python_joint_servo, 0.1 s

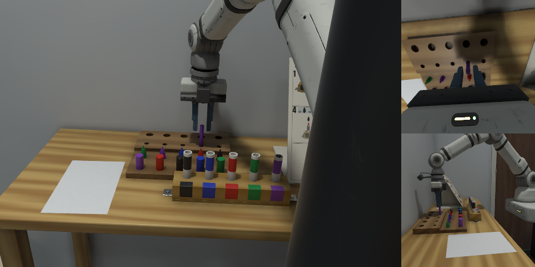R joints -15 43 79 0 58 18, 672 163 82, -1 0 -100, -6 -100 0, 23. Torso joints 417. Base. Camera -177 219 463, 90 -6 -43, -4 -100 4
arm.servo_j([-0.260, 0.758, 1.378, 0.000, 1.017, 0.320])
arm.gripper.move(0.023)
torso.move(0.417)
base.move(0.000, 0.000, 0.000)

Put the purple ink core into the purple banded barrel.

arm.servo_j([-0.260, 0.756, 1.379, 0.000, 1.017, 0.320])
arm.gripper.move(0.000)
